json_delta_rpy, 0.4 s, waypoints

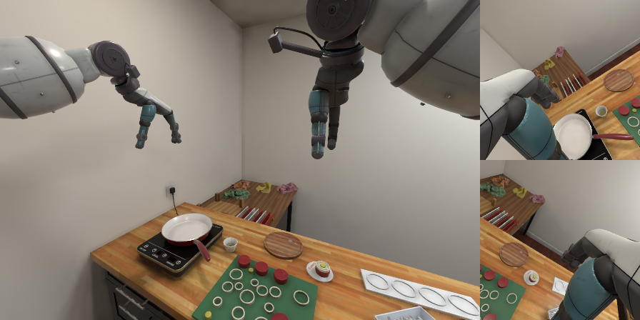R 595 87 1509, 0 0 -100, 100 0 0, 119, tips 21 -14 152, 30 130 154, 6 130 155. L 556 582 1494, 0 0 -100, -100 0 0, 119, tips 21 14 152, 30 -130 154, 6 -130 154. Base. Head 29 13. Camera 147 47 1570, 85 48 -22, 49 -87 0

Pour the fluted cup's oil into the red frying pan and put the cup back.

{"right": {"position": {"x": 0.3, "y": -0.9, "z": -0.3}}, "left": {"position": {"x": 0.2, "y": -0.8, "z": 0.1}, "rotation": {"roll": -0.1, "pitch": 0.2, "yaw": -0.1}}, "base": {"forward": 13.2, "left": 44.0, "turn_left": 0.0}}
